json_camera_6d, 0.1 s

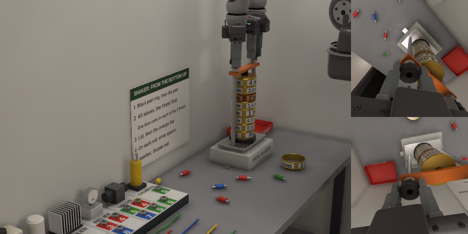R 265 -213 1971, 0 95 32, -53 27 -80, 35. L 192 -176 1863, 1 95 31, 0 -31 95, 34. Base. Camera 776, -1 -95 -32
{"right": {"position": [0.265, -0.213, 1.971], "rotation": [0.846, 0.165, -0.507, -0.533, 0.270, -0.802], "gripper": 0.035}, "left": {"position": [0.192, -0.176, 1.863], "rotation": [-1.000, 0.005, 0.004, 0.003, -0.313, 0.950], "gripper": 0.034}, "base": [0.000, 0.000, 0.000]}

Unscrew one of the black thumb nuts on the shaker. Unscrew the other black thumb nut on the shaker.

{"right": {"position": [0.267, -0.213, 1.971], "rotation": [0.735, 0.211, -0.645, -0.678, 0.236, -0.696], "gripper": 0.047}, "left": {"position": [0.190, -0.176, 1.864], "rotation": [-0.983, -0.060, 0.175, 0.185, -0.317, 0.930], "gripper": 0.047}, "base": [0.000, 0.000, 0.000]}
